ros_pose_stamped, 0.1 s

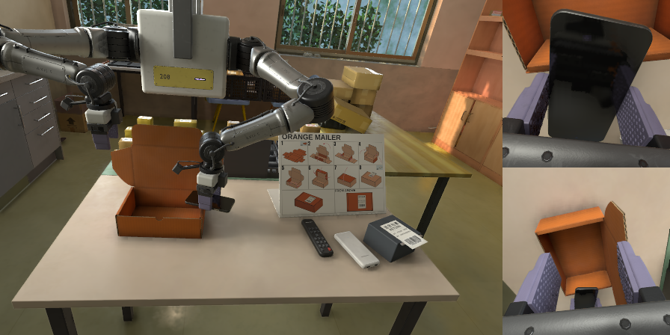R 364 -187 1069, -10 0 -100, -99 2 10, 60. L 414 117 910, 0 0 -100, -95 31 0, 71. Base. Camera 1216 138 1436, -88 11 -45, 7 99 9
right_pose: {position: {x: 0.3645, y: -0.1873, z: 1.0686}, orientation: {x: 0.701, y: -0.712, z: -0.035, w: 0.036}}
right_gripper: {position: 0.0600}
left_pose: {position: {x: 0.4145, y: 0.1165, z: 0.9101}, orientation: {x: 0.589, y: -0.808, z: -0.002, w: 0.000}}
left_gripper: {position: 0.0709}
base: {forward: 0.0000, left: 0.0000, turn_left: 0.000}

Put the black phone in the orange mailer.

left_pose: {position: {x: 0.4091, y: 0.0636, z: 0.9093}, orientation: {x: 0.634, y: -0.773, z: -0.002, w: 0.000}}
left_gripper: {position: 0.0620}
base: {forward: 0.0001, left: -0.0001, turn_left: 0.000}
